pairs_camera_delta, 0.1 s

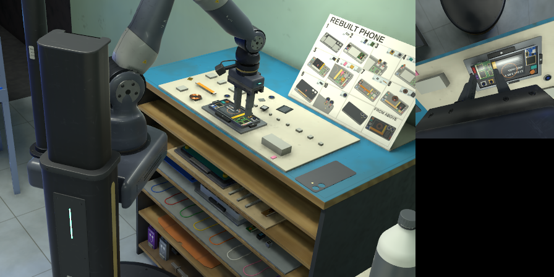R 105 -89 1769, -6 86 51, -61 -44 66, 40. Base. Camera 879, 6 -86 -51

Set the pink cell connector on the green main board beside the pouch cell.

position x=+22 y=+24 z=-39 rotation rx=-0.2 ry=+0.2 rz=+0.0 grip=-22 | base forward=+0 left=+0 turn_left=+0.0
